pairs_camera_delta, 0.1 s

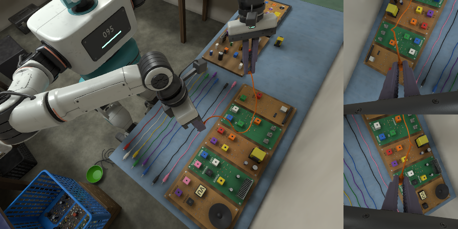R 86 32 560, 46 46 76, 31 73 -62, 10. L 271 -158 635, 25 72 65, -96 7 28, 10. Base. Camera 745, -10 -45 -89

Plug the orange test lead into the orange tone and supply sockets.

R: position x=+42 y=-10 z=-6 rotation rx=+4.0 ry=+8.9 rz=-0.5 grip=-10 | L: position x=+20 y=+26 z=-23 rotation rx=-9.2 ry=-2.9 rz=-2.0 grip=-10 | base forward=+0 left=+0 turn_left=+0.0
